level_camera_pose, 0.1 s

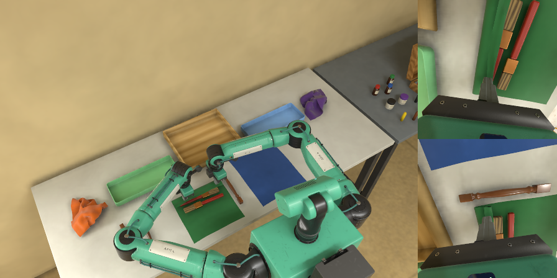R 2 1527 1015, 1 100 1, 50 0 -86, 0. L -145 1525 928, 0 100 0, 50 0 -86, 0. Base. Camera 1566, -2 77 64, 100 2 0
R500882504501600501550500414000 L464881482500600500550500414000 B500500500

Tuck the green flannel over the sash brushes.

L463881482500600500550500414000
